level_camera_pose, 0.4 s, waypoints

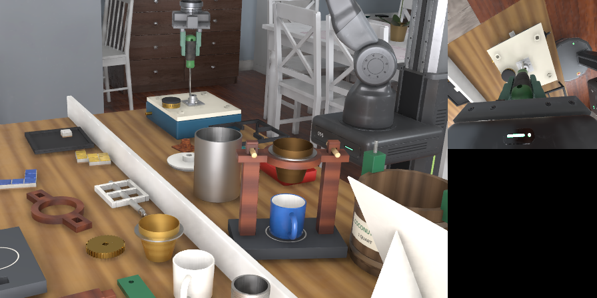R -88 393 1928, 0 100 -1, 99 0 16, 33. Base. Camera 1403, 1 34 94, 100 -4 0
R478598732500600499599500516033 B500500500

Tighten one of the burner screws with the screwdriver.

R478599732500600500589500454000
